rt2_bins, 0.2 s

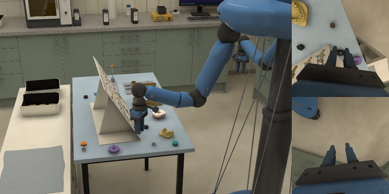R 600 -308 106, 0 0 -100, 94 34 0, 33. L 150 665 96, -1 0 -100, -60 80 1, 24. Base. Camera -1385 1327 1065, 82 -38 -42, -41 -91 0

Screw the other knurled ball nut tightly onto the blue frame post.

0 128 128 128 128 128 128 166 162 115 134 129 129 154 254 128 128 128
